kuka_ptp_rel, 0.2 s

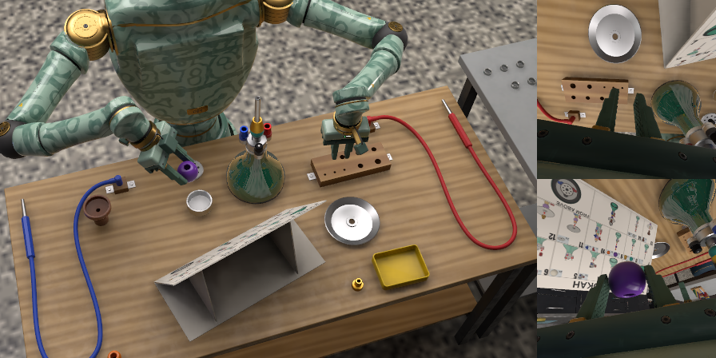R joints 78 48 -56 129 106 -90 -140, 450 -97 323, 30 53 -79, -88 48 -1, 49. L joints 81 59 -64 111 130 -128 -95, 462 304 252, 0 0 -100, -18 -98 0, 22. Torso joints 289. Base. Camera 1387 -223 1719, -51 19 -84, 30 95 3

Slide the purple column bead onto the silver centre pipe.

R: PTP_REL {A1 6.27, A2 -5.90, A3 -1.14, A4 1.02, A5 6.22, A6 -2.63, A7 2.72}
R: GRIP(44.0)
